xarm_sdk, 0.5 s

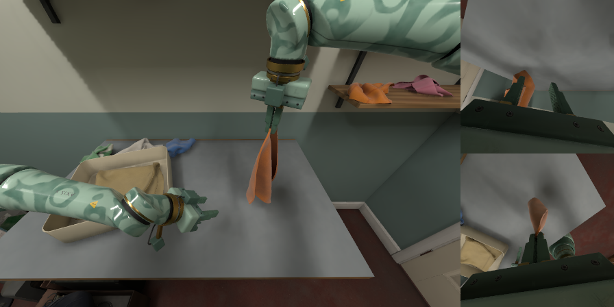R 497 -104 356, 6 0 -100, -48 -88 -3, 4. L 406 67 135, 46 -54 -70, 75 66 -1, 50. Base. Head 0 40. Camera 154 0 557, 77 0 -64, 0 -100 0
right.set_servo_cartesian([496.6, -104.4, 355.5, -178.6, -2.9, -28.8])
right.set_gripper_position(27)
left.set_servo_cartesian([406.2, 67.4, 134.7, -179.5, 45.4, 131.4])
left.set_gripper_position(387)
base.move(0.0, 0.0, 0.0)
head.move(0.1, 40.0)

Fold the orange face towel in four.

right.set_servo_cartesian([494.9, -103.7, 356.1, -178.5, -2.1, -34.9])
right.set_gripper_position(0)
left.set_servo_cartesian([406.2, 67.6, 134.8, -179.5, 45.4, 131.4])
base.move(0.1, 0.1, 0.0)
